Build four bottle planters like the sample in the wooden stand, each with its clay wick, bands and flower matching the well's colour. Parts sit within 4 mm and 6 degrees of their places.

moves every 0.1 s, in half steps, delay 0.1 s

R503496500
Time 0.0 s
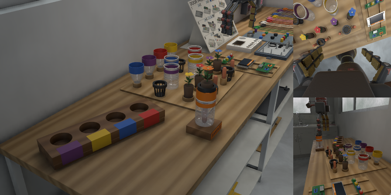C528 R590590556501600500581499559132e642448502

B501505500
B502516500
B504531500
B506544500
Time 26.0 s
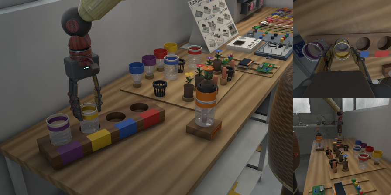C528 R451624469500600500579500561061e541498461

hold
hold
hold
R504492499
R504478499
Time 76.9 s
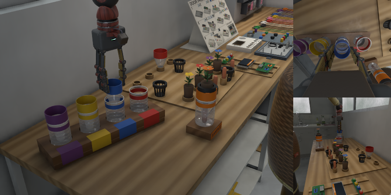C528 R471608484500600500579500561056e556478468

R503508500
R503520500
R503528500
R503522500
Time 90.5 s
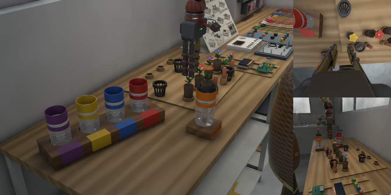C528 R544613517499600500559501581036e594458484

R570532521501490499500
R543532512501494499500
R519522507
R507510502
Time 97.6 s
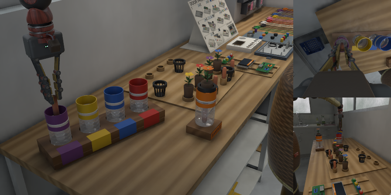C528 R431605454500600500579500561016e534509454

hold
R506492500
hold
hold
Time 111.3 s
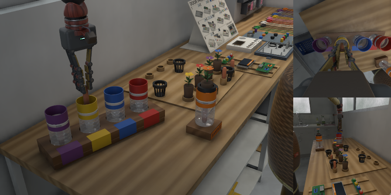C528 R451604469500600500579500561016e547487461

R503510500
hold
hold
hold
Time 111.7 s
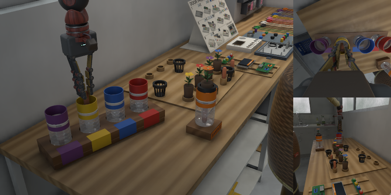C528 R451607469500600500579500561016e546489461

hold
R504494499
hold
hold
hold
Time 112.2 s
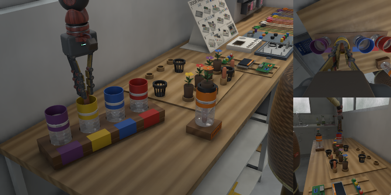C528 R452607469500600500579500561016e546489461

hold
R501502499
R501510499
R504514499
R504510499
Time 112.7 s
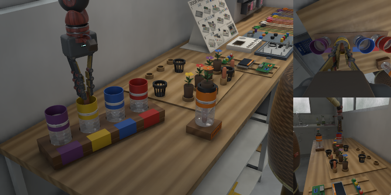C528 R451609469500600500579500561016e545490461

R504504499
R503498500500500500510
R503496500500500500508
hold
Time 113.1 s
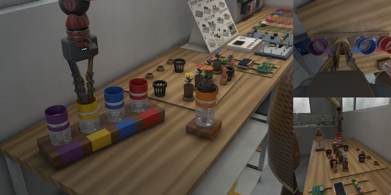C528 R451610469500600500579500561016e545491461

Re489506499
hold
hold
hold
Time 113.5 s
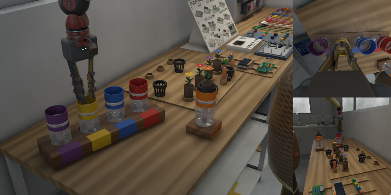C528 R451610469500600500579500561024e545490461

R504490499
R504484499
R503480500
R503482500
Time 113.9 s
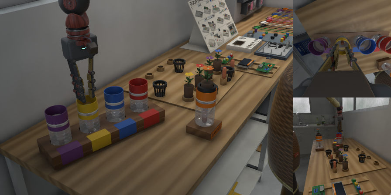C528 R451609469500600500579500561024e545490461

R503484500
R504484499
R504482499
R504484499
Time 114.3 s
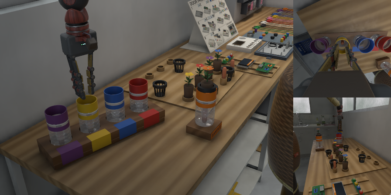C528 R451606469500600500579500561024e546488461

R503488500
hold
hold
hold
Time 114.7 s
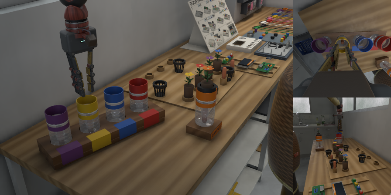C528 R451604469500600500579500561024e546488461

R519496510500500500512
R540496524500498500500
R563496543501496501500
R580496557501494501500
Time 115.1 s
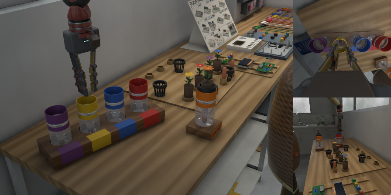C528 R456605472500600500579500562025e550483463

R591498563500494500500
R594498566500494500500
R595500568500492500500
R597500567501492499500
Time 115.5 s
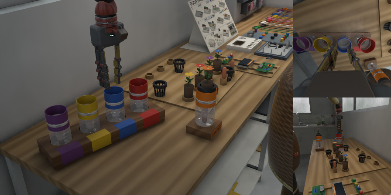C528 R475605486499600500576501565036e561473470

R597500567500492497500
R595498568501492499500
R595498568501494499500
R597498567501494499500
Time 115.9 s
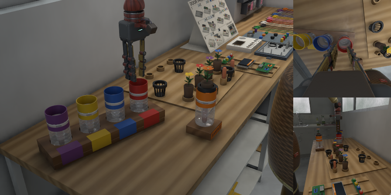C528 R492606498499600500572501569036e569468475

R597500567501494499500
R597500569501492499500
R597500569500492497500
R595498568501492499500
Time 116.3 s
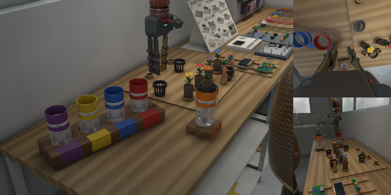C528 R512606512499600500569501573036e580462481

R595500568501494499500
R597498567501494499500
R597498567501492499500
R595498568501492499500
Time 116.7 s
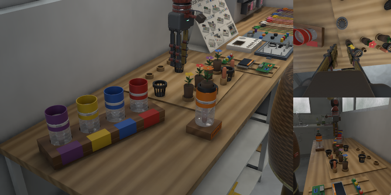C528 R534607528499600500564501577036e593458488

R597500569501494499500
R597500569501494499500
R595500568501492499500
R595502568501492499500
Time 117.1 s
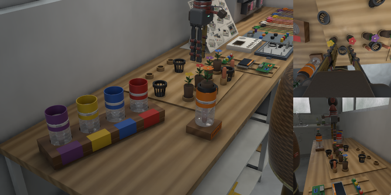C528 R552607541499600499561501579036e600457493

R595508568501494499500
R592516568501494499500
R584532562503494497500
R571546552503494497500
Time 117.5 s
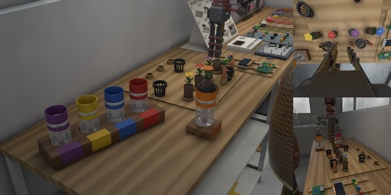C528 R573610556499600499556501583036e609459503

R546548531
R522538515
R505522503501500499500
hold
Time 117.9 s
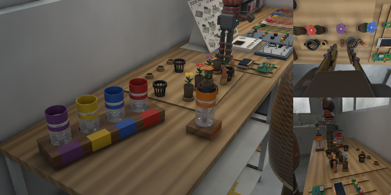C528 R581619562499600500554501584036e609463509

hold
hold
hold
hold
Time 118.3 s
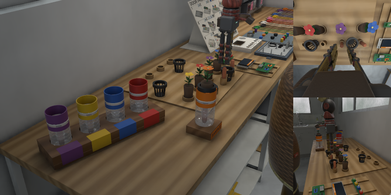C528 R581620562500600500554500584036e609464509

R500498500
R499498499
hold
hold
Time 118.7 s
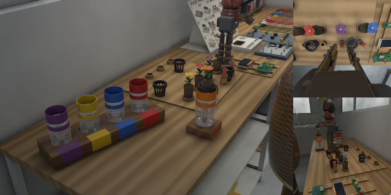C528 R581620562500600500554500584036e609464510

R501498499
hold
R501504499
R503512497
R503524497
R501532499
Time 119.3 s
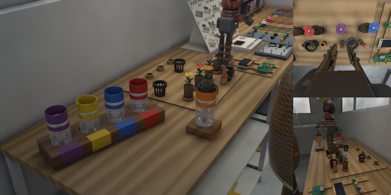C528 R581622562500600500554500584036e608465510

R501534499
R503528497
R504516499
hold
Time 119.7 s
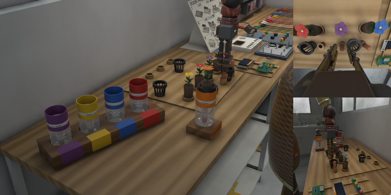C528 R581629562500600500554500584036e606470514

R501498499
R501496499500500500477
hold
hold
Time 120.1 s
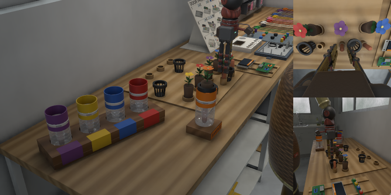C528 R581630562500600500554500584036e606470515

R501498499
hold
hold
hold
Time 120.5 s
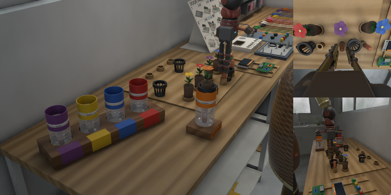C528 R581630562500600500554500584024e606470515

hold
R501494499
R501480499
R501462499
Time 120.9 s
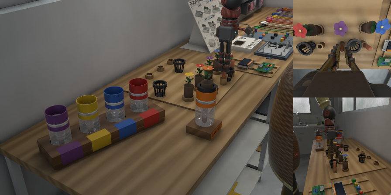C528 R581629562500600500554500584016e606469514

R501448499
R501442499
R500434497
R492426494
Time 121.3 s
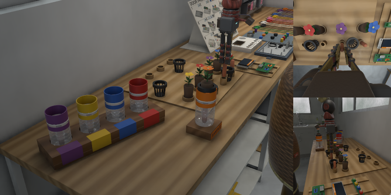C528 R581619562500600500554500584016e609464510

R476416482500502500500
R457412466500504500500
R438424451500506500500
R421444442497508500500
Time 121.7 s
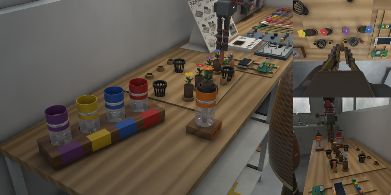C528 R573601556500600501556499583016e611454495

R413464438497508500500
R409478437499508501500
R409484434499508501500
R410486432497508503500
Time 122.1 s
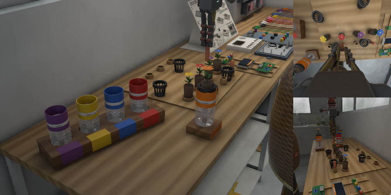C528 R556596544501600501561499579016e607452490

R410488432497508503500
R410488432500508503500
R408488432500508503500
R409488431499508501500
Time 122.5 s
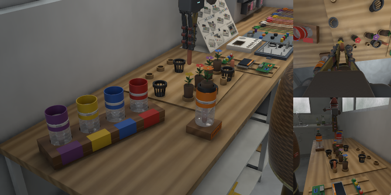C528 R537593531501600501565499576016e600453484

R409488434497508503500
R409490434497508503500
R409488434499508501500
R410488432499510501500
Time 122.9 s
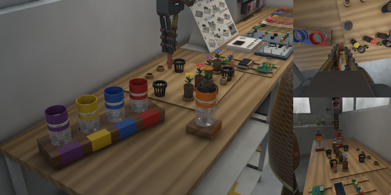C528 R515591515501600500570499571016e588456478

R410488432500510503500
R410488432499508501500
R409488434499508501500
R409488434499508501500
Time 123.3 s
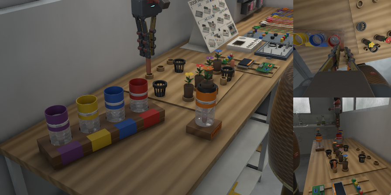C528 R498589503501600500574499567016e580459475

R410492432500508503500
R412496434500508503500
R423506440499508501500
R438518451497506503500
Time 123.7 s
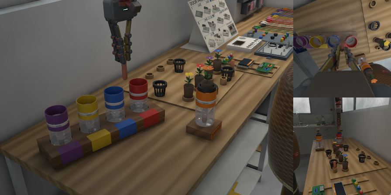C528 R478589489501600501578499563016e569465470

R462532472
R488542489
R501550499
R506554500
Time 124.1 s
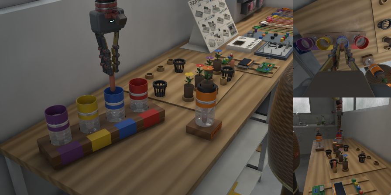C528 R471596484500600500579500561016e561472468

R503550500
R503538500
R503520500
hold
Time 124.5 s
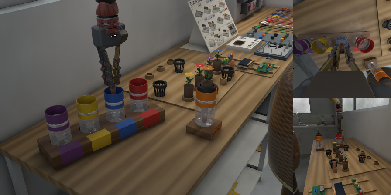C528 R471607484500600499579500561016e557477468

hold
Re483506502
hold
hold
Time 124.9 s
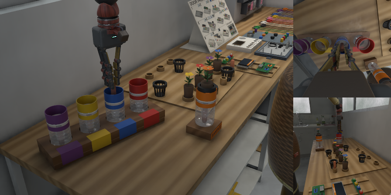C528 R471607484500600500579500561016e557477469

R504506499
R504512499
R504514499
R503508500
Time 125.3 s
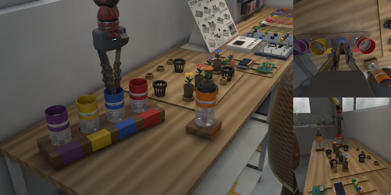C528 R471609484500600500579500561016e556478469

R504502499
R504498499500500500510
R503496500500500500508
R503496500
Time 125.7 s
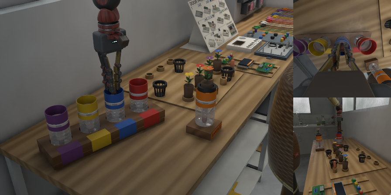C528 R471610484500600499579500561016e556478469

hold
hold
hold
R503494500
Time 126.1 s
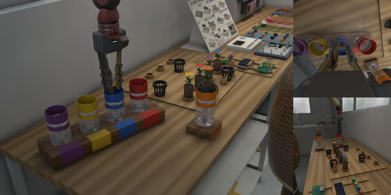C528 R471610484500600499579500561026e556479469

R503490500
R503486500
R504482499
R504482499
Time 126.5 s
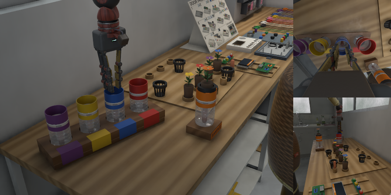C528 R471609484500600499579500561024e556478469

R501482499
R503484500
R503484500
R504484499
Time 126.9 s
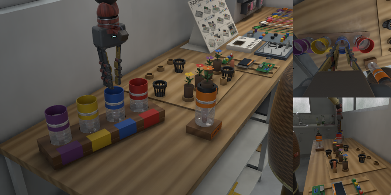C528 R471606484500600500579500561024e557476469

hold
hold
hold
hold
R503496500
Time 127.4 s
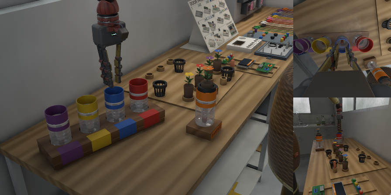C528 R471605484500600500579500561024e557476468

hold
R504494499
R506494500
hold
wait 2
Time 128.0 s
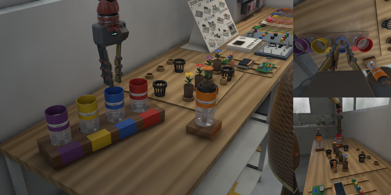C528 R472605484500600500579500561024e558476468

R518496511501500501512
R535496525501498501500
R558496545500496500500
R576498558500494500500
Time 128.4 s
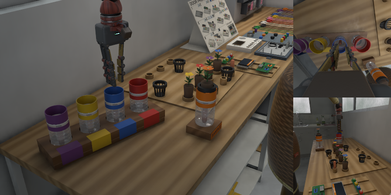C528 R476605488500600500579500562025e562473471

R588500569500494500500
R592498571500494500500
R591498572501492499500
R589500570501492499500
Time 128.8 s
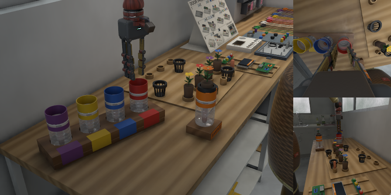C528 R491605500499600499576501565036e569468476

R591500569501492499500
R592500571501494499500
R592498573501494499500
R592500573501492499500
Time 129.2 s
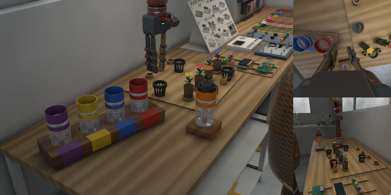C528 R512606517499600500572501569036e582462484

R591498572501492499500
R591498572501492499500
R592500571501494499500
R594500572501494499500
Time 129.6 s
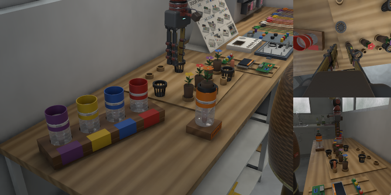C528 R531606532499600500568501573036e591460490

R592500573501494499500
R591498572501492499500
R591498572501492499500
R591500572501494499500
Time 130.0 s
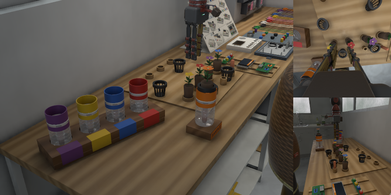C528 R548607545499600499565501576036e598459495

R592500573501494499500
R592500573501492499500
R591500575501492499500
R591502572501494499500
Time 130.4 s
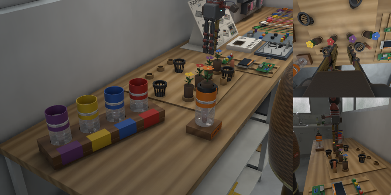C528 R569607562499600499560501580036e608459505

R591508572501494499500
R589516570503494497500
R578532564503494497500
R565546552501494499500
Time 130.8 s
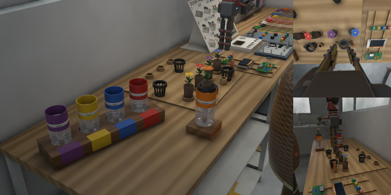C528 R588610577499600500556501583036e615463514

R541548534
R519540515
R505520503
hold
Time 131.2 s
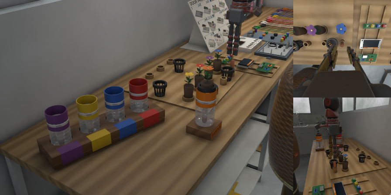C528 R595620583499600499554501584036e616469521

R499496499
hold
hold
hold
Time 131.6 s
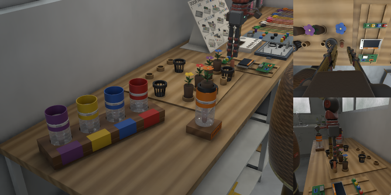C528 R595620583500600500554500584036e616469521

R499496499
R497496497
Re492502515
R500498497
